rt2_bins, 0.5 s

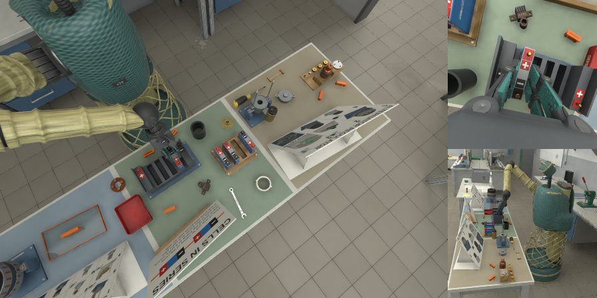R 607 32 124, 34 0 -94, 2 -100 1, 22. Base. Camera 920 67 960, -25 17 -95, 55 83 1

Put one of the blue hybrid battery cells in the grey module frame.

0 127 128 119 128 128 128 255 128 128 128
